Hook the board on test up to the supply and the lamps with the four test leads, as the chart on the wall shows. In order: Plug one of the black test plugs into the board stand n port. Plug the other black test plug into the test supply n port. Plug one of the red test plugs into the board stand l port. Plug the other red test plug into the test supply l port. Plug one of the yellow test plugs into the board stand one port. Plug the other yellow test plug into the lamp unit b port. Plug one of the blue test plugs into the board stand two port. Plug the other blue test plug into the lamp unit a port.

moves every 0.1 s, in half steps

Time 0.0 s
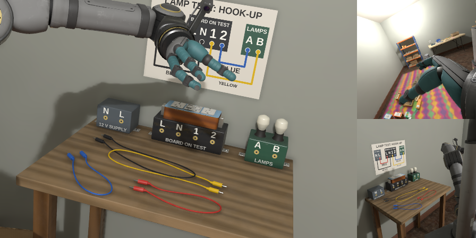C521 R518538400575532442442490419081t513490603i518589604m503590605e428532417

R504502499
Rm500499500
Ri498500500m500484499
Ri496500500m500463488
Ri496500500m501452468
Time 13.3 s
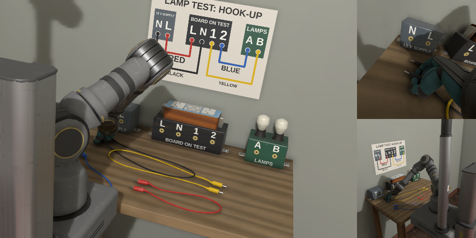C521 R454650568458588522552503585003t515528589i516548590m505537560e493557483

R501504499500500500500m500500497
R503498500t501507498i501493498
R507478499500504500500t501510496i502491496m500500497
R513456499500510500500t501511495i502490495
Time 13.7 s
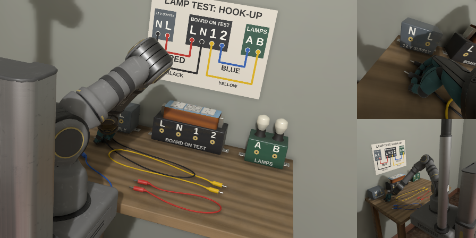C521 R454648568459588523553503585002t515528590i517548591m505537556e493556482

R526434495500522500500t501508497i501492497m500500498
R540424492500536500500t501505498i499495498m500500498
R562424490500550500500m500500498
R579430487500558500500e459440467
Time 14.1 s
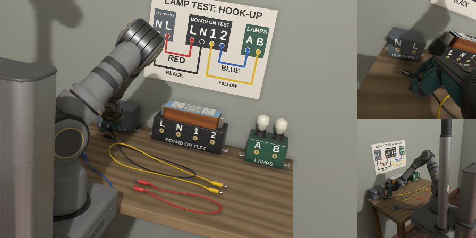C521 R459638567462588529565503576002t514528590i515548592m505537554e487546478

R602448485500564500500t501507497i501493496m500501499e472458471
R616466482500566500500t501509496i501492495m500501499e485476481
R626484481497568500500t502510496i502491495e493490490
R630494482497568500500t502511495i502490494
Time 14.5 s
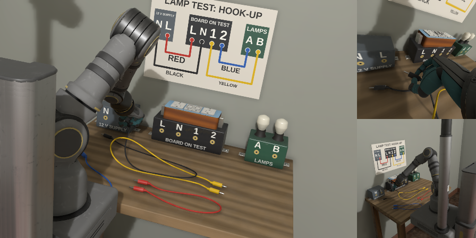C521 R478631565476588541589504545002t515528590i516548591m505538553e485540473

R632502484499568499500t502512494i503489493
R632506484500568500500
R629514483500568500500
R622524488500566500500i502489494
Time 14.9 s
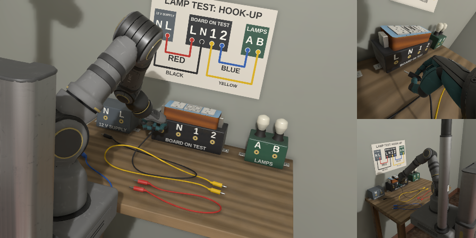C521 R499632562492588547599504510002t515529590i515547591m505538553e486542473

R606534497499562499500t501510496i502491495
R588540510499556499500t501511495i502490494
R565538521499546499500t501510496i500490495
R543534528500534500500t502511495i501489494
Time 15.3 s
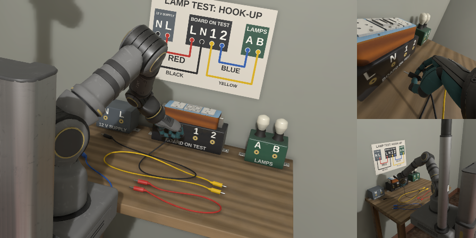C521 R513637564506588546598504481002t515529590i515548591m505538553e489549480

R525522523
hold
R506506506t501510495i502491494
Rt501506498i501494497
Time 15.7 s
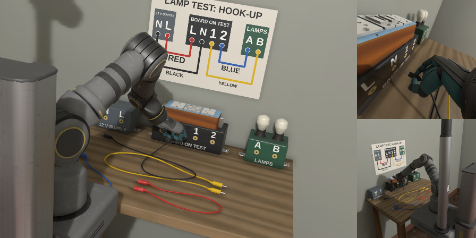C521 R515639566509588546597504475002t515529590i516547591m505538553e490554484

Rt501505498i501495497
hold
hold
hold
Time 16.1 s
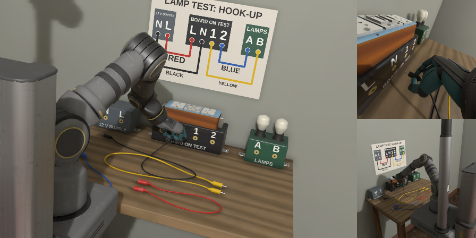C521 R515639566509588546597504475003t515528590i515548591m505538553e490554484

R503500500
R501500501
hold
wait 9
R507508510497502500500
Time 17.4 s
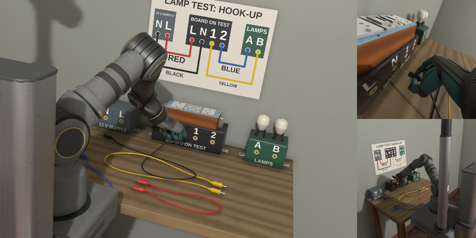C521 R515639567509588546597504475003t515528590i515548591m505538553e489554484

R511514520493502501500
R512516527491502503500
R511514526490502504500
R508508520
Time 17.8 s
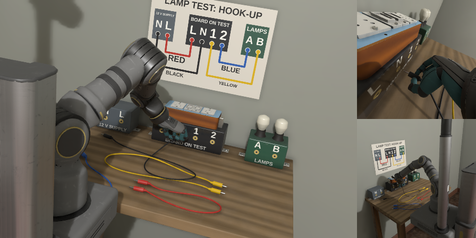C521 R516640570508590542596503474003t515528590i515548591m505538553e490558487

R505504517
R505502514
R505502511
R504502510
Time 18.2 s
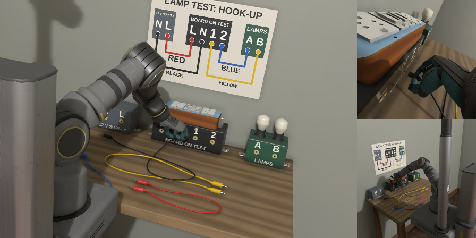C521 R517641572508591541596504473003t515528590i515548591m505538553e489560488

hold
hold
hold
R504502501
